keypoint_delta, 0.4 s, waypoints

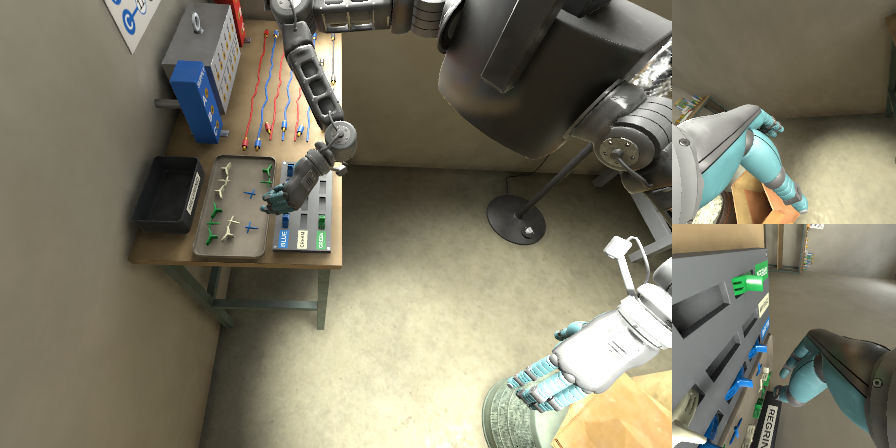R -127 638 418, -88 48 -1, -4 -11 -99, 6, tips 15 32 124, 15 62 126, 7 44 74, -10 40 66. L 340 513 65, 0 100 0, 79 0 62, 96, tips 15 12 123, 21 -106 124, 4 -106 125, -13 -107 122. Camera 700, 5 87 50, 100 -5 0

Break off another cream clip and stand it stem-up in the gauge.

R409490419536538536526540546t500499500i500500500m499500499r500500500 L500500500500500500500500500
